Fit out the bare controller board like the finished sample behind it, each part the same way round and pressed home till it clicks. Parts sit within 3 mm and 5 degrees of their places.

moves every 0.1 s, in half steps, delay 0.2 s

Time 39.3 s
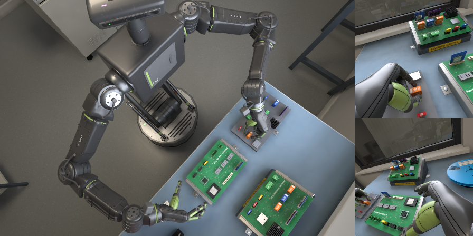C574 R500684226556553564575500434096t515488623i521606624m504606625r487607622l472604602e391673250 L566700286474591466422501562008t515470624i515437625m506456574r490460566l479461559e579661393

Li501505500
Lt500497500i500505500
Lt501494498i501508497
Lt502478491i504523489m500500497r500500498l500500498
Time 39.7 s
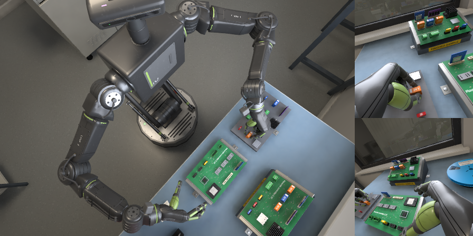C574 R500684226556553564575500434096t515488623i521606624m504606625r487607622l472604602e391673250 L566700286474591466422501562004t515467624i516441626m506456574r490460566l479461559e579661393

Lt505464482i508535479r500500497
Lt505461479i508536477m500500497l501500497
Li508537476m500500497r500500497
Lt506462479m500500497r500500497l501499498
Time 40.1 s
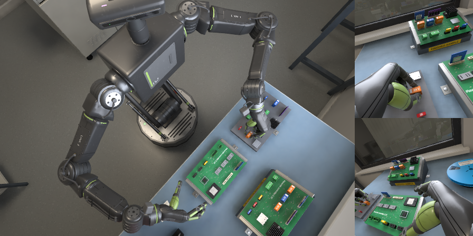C574 R500684226556553564575500434096t515488623i521606624m504606625r487607622l472604602e391673250 L566700286474591466422501562000t515466623i517444625m506456572r490460564l478461558e579661393

Lm500500497l501499498
Lm500500497r500500497l500500498
Lm500500497l500500498
L498490502
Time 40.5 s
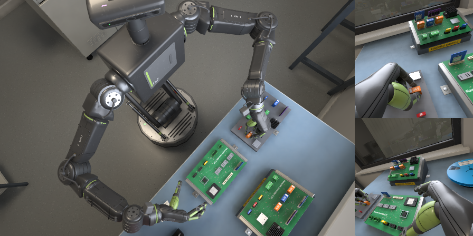C574 R500684226556553564575500434096t515488623i521606624m504606625r487607622l472604602e391673250 L566700286474591466422501562000t515465623i516444625m506456568r490460561l479460555e579661393

L498476502m500500497r500499497l500499498
L489464493
L476460476
L458460458m500499498r499499499l500499499
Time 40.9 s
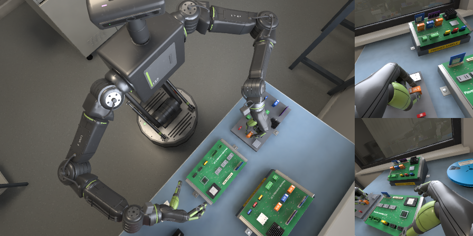C574 R500684226556553564575500434096t515488623i521606624m504606625r487607622l472604602e391673250 L566697286474591466422501562000t515465623i516444625m506456565r491459558l479460553e579660393

L445464445
L436472438
L438482439r500499499
L445492449
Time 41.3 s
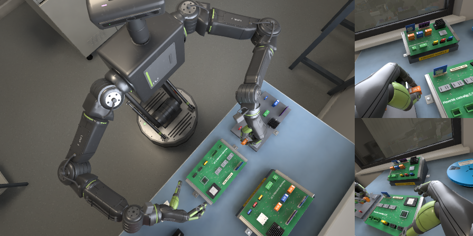C574 R500684226556553564575500434096t515488623i521606624m504606625r487607622l472604602e391673250 L554689274474591467422501562000t515465623i516444625m506455563r490458556l478458551e577656376

L456502460
L469510471
L485516485
L494514497
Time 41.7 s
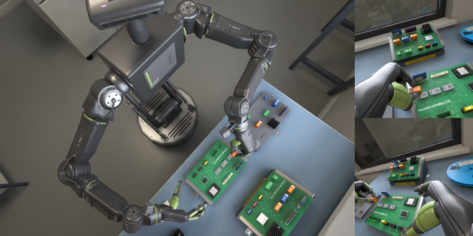C574 R500684226556553564575500434096t515488623i521606624m504606625r487607622l472604602e391673250 L544690264474591467422501562000t515465623i516444625m506455563r490458556l478458551e572656364

L498506502
hold
hold
L498500502500498500500
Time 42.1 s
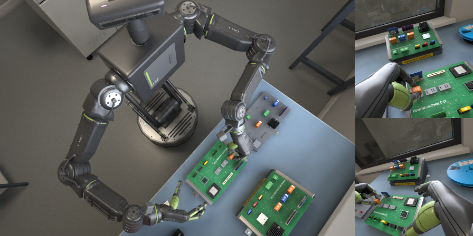C574 R500684226556553564575500434096t515488623i521606624m504606625r487607622l472604602e391673250 L543692263474591467422501562000t515465623i516444625m506455563r490458556l478458551e572657363

L498502502500496500500
L500504502
L500504504
L500504504
L500506504
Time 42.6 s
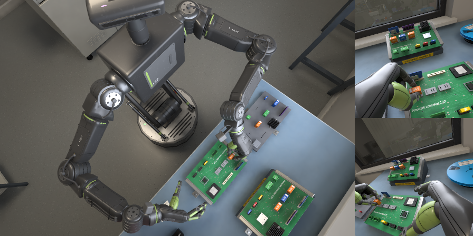C574 R500684226556553564575500434096t515488623i521606624m504606625r487607622l472604602e391673250 L543693263475591466421501561000t515465623i516444625m506455563r490458556l478458551e572658363

L498508504
L498512504
L498516504502500500500
L500518504
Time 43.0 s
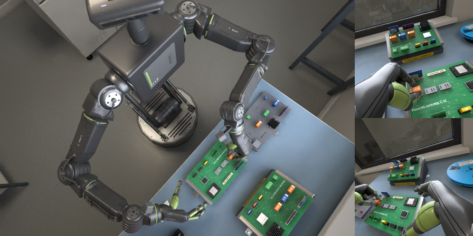C574 R500684226556553564575500434096t515488623i521606624m504606625r487607622l472604602e391673250 L543694263475590466421501561000t515464623i516444625m506455563r490458556l478458551e572658363

L498518504
hold
hold
L499524506
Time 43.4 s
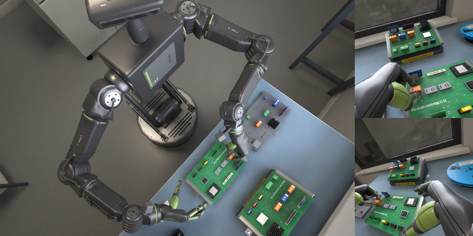C574 R500684226556553564575500434096t515488623i521606624m504606625r487607622l472604602e391673250 L543694263475590465421502561000t516464623i516444625m506455563r490458556l478458551e572659363

L499532508
L497538508
L497542508
L497548510
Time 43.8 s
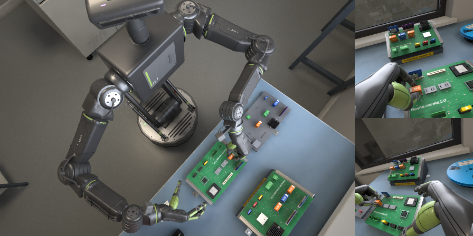C574 R500684226556553564575500434096t515488623i521606624m504606625r487607622l472604602e391673250 L543694263475590465421502561000t516464623i516443625m506455563r490458556l478458551e572659363

L497546510
L497546508
L499542506t503466482
L500526504
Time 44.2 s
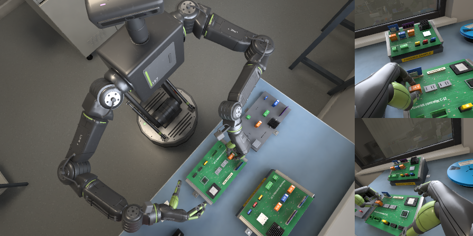C574 R500684227556553564575500434096t515488623i521606624m504606625r487607622l472604602e391673250 L542696264476590464421503561000t517461622i516440625m506455563r490458556l478458551e572660364

L500508502
L500500500
L500494500
L500494502
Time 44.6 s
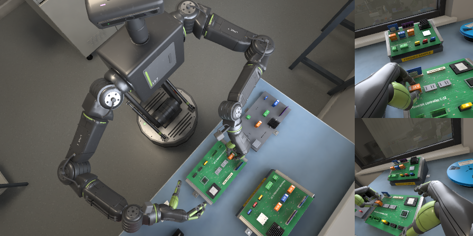C574 R500684226556553564575500434096t515488623i521606624m504606625r487607622l472604602e391673250 L542696263475591466421502561000t516461622i516440625m507455563r490458556l478458551e572659363

L500494502
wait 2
Lt503481492i504523491
Lt501500500i500501500
Lt500502500i499498500
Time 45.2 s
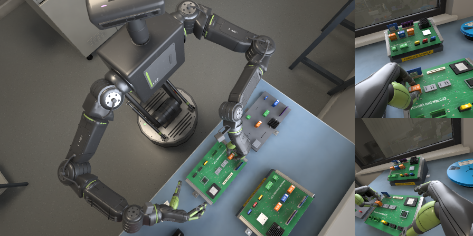C574 R500684226556553564575500434096t515488623i521606624m504606625r487607622l472604602e391673250 L542695263475591467421500561000t515461622i516440625m507455563r490458556l478458551e571659363

Lt499503500i498496500
Lt500506500i499495499m500500502r500501502l500501501
Lt499507501m500499504r500503503l500502504
Li499498499m500501505r500502506l500501503
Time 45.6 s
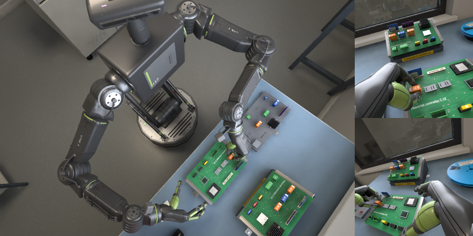C574 R500684226556553564575500434096t515488623i521606624m504606625r487607622l472604602e391673250 L542695263475591467421501561003t515465623i516438626m507455563r490458556l478458551e571659363

Lt500503501m500502508r500501504l501501505
L500494504t500501501i500501500r500500503
L498484504m500499504r500500502l500500503
L500468502m500500502r500500502l500500502
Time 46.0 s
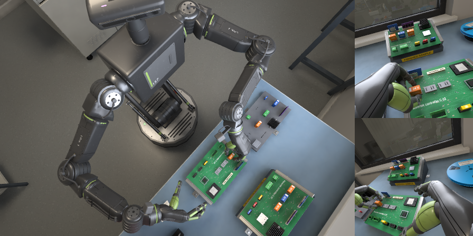C574 R500684226556553564575500434096t515488623i521606624m504606625r487607622l472604602e391673250 L542695263475591467421501561011t515471624i515434625m507456568r490460561l478460555e572659363

L500456502m500500502r500500502l500500502
L507454505r500500502
L519458510r500500502
L527470514r500500502l500501501
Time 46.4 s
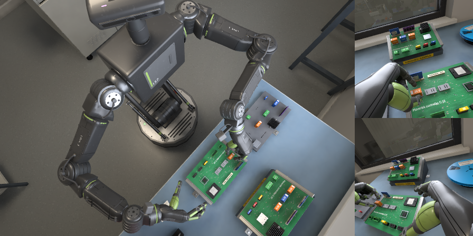C574 R500684226556553564575500434096t515488623i521606624m504606625r487607622l472604602e391673250 L542688263475591467421501561011t515472625i515435625m507457573r490460564l478460559e572654363

L528484516
L521492512
hold
hold
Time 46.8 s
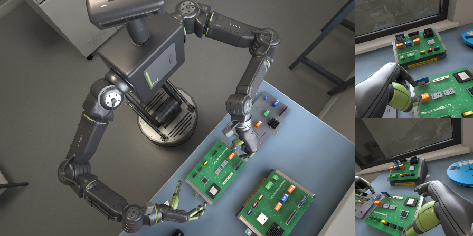C574 R500684226556553564575500434096t515488623i521606624m504606625r487607622l472604602e391673250 L547683265475591467421501561011t515472625i515435625m507457574r490460566l478461560e573652366

hold
Lt500501500i499498501
Lt500510501i499488502
Lt500524502i499474502
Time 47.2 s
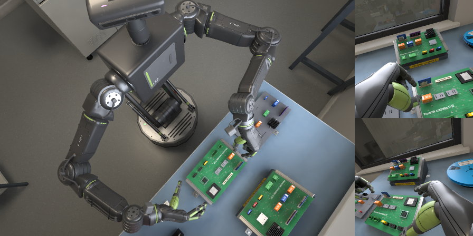C574 R500684226556553564575500434096t515488623i521606624m504606625r487607622l472604602e391673250 L548683266475591467421501561011t515472625i515435625m507457574r490460566l478461560e574652366

Lt500534500i500466499
Lt500532497i501471496
Li501484496
hold
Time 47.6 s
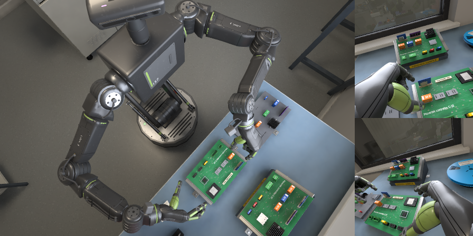C574 R500684226556553564575500434096t515488623i521606624m504606625r487607622l472604602e391673250 L548683266475591467421501561053t515498626i514405627m507457574r490460566l478461560e574652366

hold
hold
L509492505502500498500t500492502i500507502
L519490510504502496500t500484501i500518498
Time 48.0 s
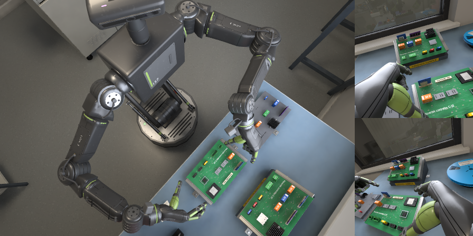C574 R500684226556553564575500434096t515488623i521606624m504606625r487607622l472604602e391673250 L548683266475591467421501561072t515512623i515395624m507457574r490460566l478461560e574652366

L536504517509504493500t500484499
L548524522513506491500t500488496i500512492
L561540527517506486500t500491490i501512484
L567552528519506484500t501489484i501511486
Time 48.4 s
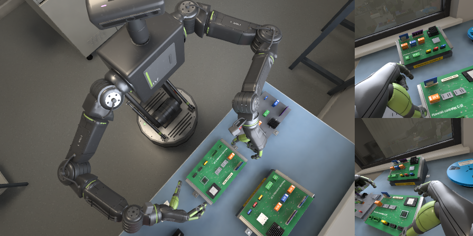C574 R500684226556553564575500434096t515488623i521606624m504606625r487607622l472604602e391673250 L556685269479594473423500563045t515495623i515413621m507457574r490460566l478461560e575651369

L561558527517506486500t501490486i501510491
L552558523515506489500t501490491i500502498
L538552519511504491500t500497497i500503500
L525546514505502493500t500497499i500501500
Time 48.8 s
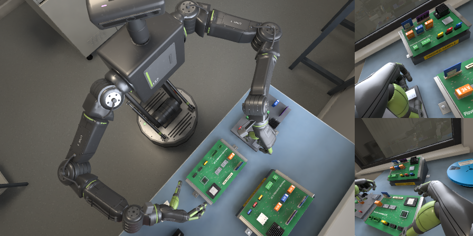C574 R500684226556553564575500434096t515488623i521606624m504606625r487607622l472604602e391673250 L569697274488598487426500567027t516483607i516426608m507457574r490460566l478461560e576653373

L513536507502502496500t500497499i501505498r500500499l501500499
L502524504t500498500i500501500r500499500l501500500
L498512502500500500500t501496499i501505498m500500499r500500499l501499499
Lt501500500i500498501m500500501r500500501l500499500
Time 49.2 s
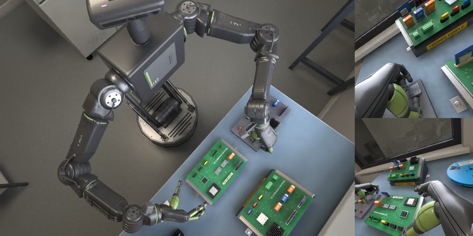C574 R500684226556553564575500434096t515488623i521606624m504606625r487607622l472604602e391673250 L573706276491599490427500568021t516479606i517429607m507457574r490460566l479461559e576656374

Lt500501500
Ll500500501
Lt500496500i500505500
L500498504i500505500
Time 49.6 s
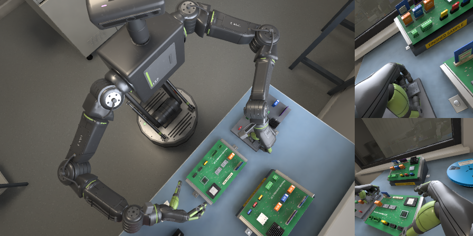C574 R500684226556553564575500434096t515488623i521606624m504606625r487607622l472604602e391673250 L573706276490599490426500568022t517479606i517427608m507457575r490460566l479460559e576657374

L500500504i500505500
Lt501497500i501505500
hold
Li500505500
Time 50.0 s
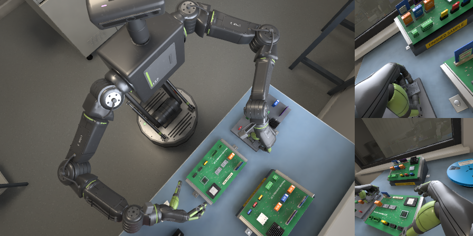C574 R500684226556553564575500434096t515488623i521606624m504606625r487607622l472604602e391673250 L573706276490599490426500568015t517474606i517433607m507457575r490460566l479461560e576657374

Lt500502500i500501500
Lt499499499i500502499m500500498r500500498l500500498
Lt499497499i500502499m500500497r500500497
Lt500495499i501503499l501500497
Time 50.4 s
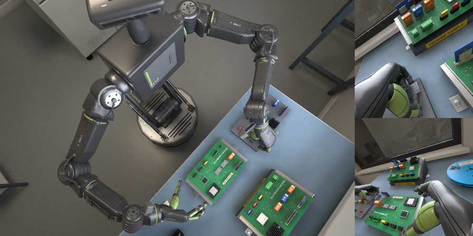C574 R500684226556553564575500434096t515488623i521606624m504606625r487607622l472604602e391673250 L573706276490599490426500568014t517475606i518436608m507457574r490460566l479461560e576657374

Li501504499m500500497r500500497
Lm500500497r500500497l501500498
L500496502m500500497r500500497l500500498
L498488502m500500497r500500497l500500498
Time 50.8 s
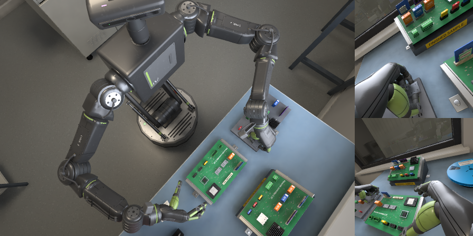C574 R500684226556553564575500434096t515488623i521606624m504606625r487607622l472604602e391673250 L573706276491599490426500568012t517473606i518435608m507457571r490460563l479461557e576657374

L498476502
L496462498m500500497r500499498l500499498
L489452495
L470446483
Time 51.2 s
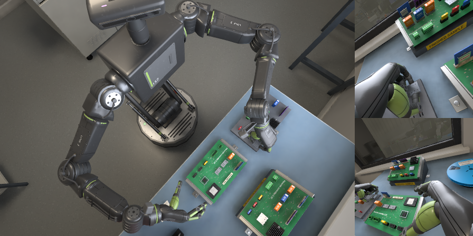C574 R500684226556553564575500434096t515488623i521606624m504606625r487607622l472604602e391673250 L572702276490599490426500568011t518472606i518435608m507456567r491460560l479460554e576655373

L451450470m500499498r499499499l500499499
L434458458
L421466451
L415474446r500499499l500500499
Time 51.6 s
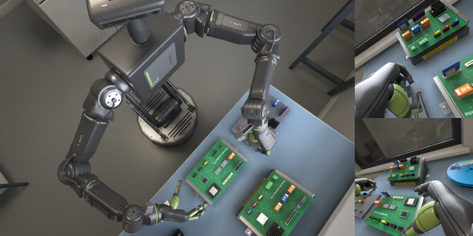C574 R500684226556553564575500434096t515488623i521606624m504606625r487607622l472604602e391673250 L565693271491599490427500568012t518472606i518435608m507456565r490459559l479459553e575651368

L410480444
L408486444
L408492444
L408500442
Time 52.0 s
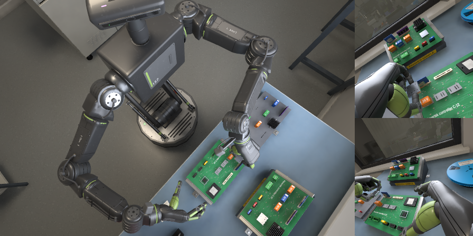C574 R500684226556553564575500434096t515488623i521606624m504606625r487607622l472604602e391673250 L546688258490599490427500568012t518472606i518435608m507455564r490458558l478459552e566647353

L410508444
L415516448
L424526455
L445534467
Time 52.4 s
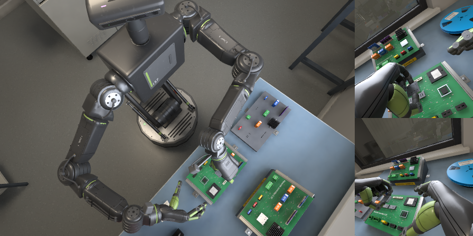C574 R500684226556553564575500434096t515488623i521606624m504606625r487607622l472604602e391673250 L523690244490599491427499568012t518472606i518435608m507455564r490458558l478459552e548646333

L464540479
L483536494
L496526500
L500514504
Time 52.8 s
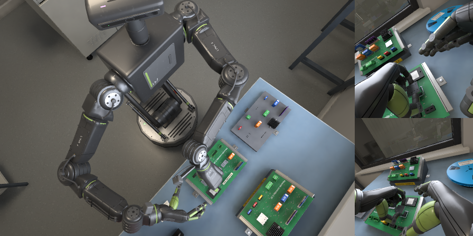C574 R500684226556553564575500434096t515488623i521606624m504606625r487607622l472604602e391673250 L515698238490599490426499568012t518472606i518435608m507455564r490458558l478459552e540650328

hold
hold
hold
hold
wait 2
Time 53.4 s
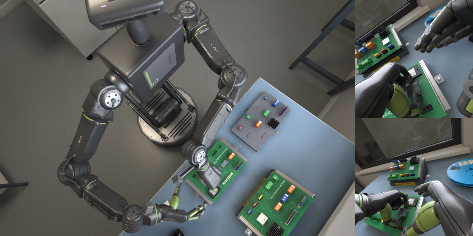C574 R500684226556553564575500434096t515488623i521606624m504606625r487607622l472604602e391673250 L515701238490599490426500568012t518472606i518435608m507455564r490458558l478459552e540651328

hold
L500498504498502498500
L500500504496502498500
L500502504
L500504504
L498504502
L498504502
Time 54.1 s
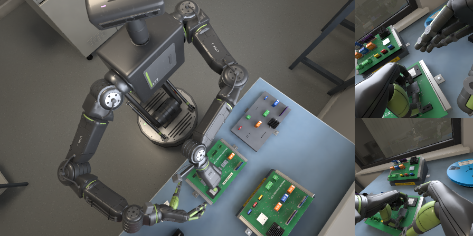C574 R500684226556553564575500434096t515488623i521606624m504606625r487607622l472604602e391673250 L515701238491599488427501568012t518472606i518435608m507455564r490458558l478459552e541652328

hold
L500502504
hold
hold
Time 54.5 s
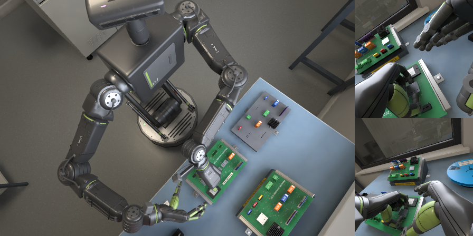C574 R500684226556553564575500434096t515488623i521606624m504606625r487607622l472604602e391673250 L515702238491599488427501568012t518472606i518435608m507455564r490458558l478459552e541652328

L500502502t500499500i500503499
Lt499500500i500501500
Lt500502500i500498500
Lt500505500i500495500
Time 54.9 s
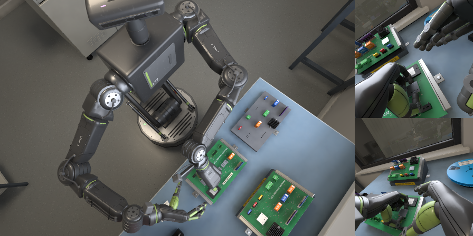C574 R500684226556553564575500434096t515488623i521606624m504606625r487607622l472604602e391673250 L515702238491599489427501568012t518472607i518435608m507455564r490458558l478459552e540652328

Lt499507501i499493499m500501502r500500502l500500502
Lt499507501m500501505r500500503
Lt498506500i499498499m500500506r500501503l501502505
Lt499505500m500500506
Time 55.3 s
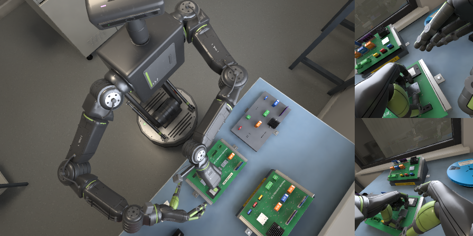C574 R500684226556553564575500434096t515488623i521606624m504606625r487607622l472604602e391673250 L515702238491599489427501568017t518475606i518431608m507456565r490458558l478459552e541652328

L496498504t500504500m500500505r500500502l500500503
L496492504t501500500i500501500r500501505l500500503
L496484502500500500500t501496500i500503500m499500500r500501503l500500501e496500498
L498480502502498500500i501503499m500500497r500500499l501500498
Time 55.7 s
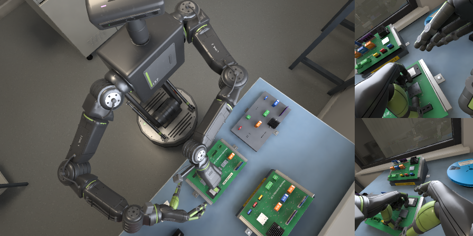C574 R500684226556553564575500434096t515488623i521606624m504606625r487607622l472604602e391673250 L515702238491599489427501568023t515480606i517428607m507456573r490459562l478460557e541652328

L500482502t501496499i501503499r500500497
Lt501501501i500498501m500500502r500500502l500500501
Li499497501r500501503l500501503
Lt500502501r500499503
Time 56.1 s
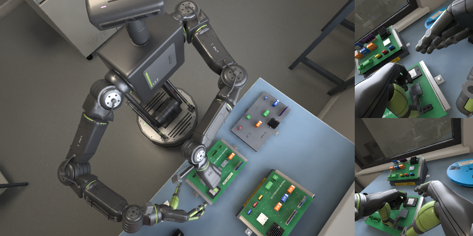C574 R500684226556553564575500434096t515488623i521606624m504606625r487607622l472604602e391673250 L514699238491599490427500568017t517476605i518432606m507456570r490459562l479460556e540651328

Lr500500502
Lt500489500i501511501r500500501
Lt500496499i501504499
Lt500497500i500503500
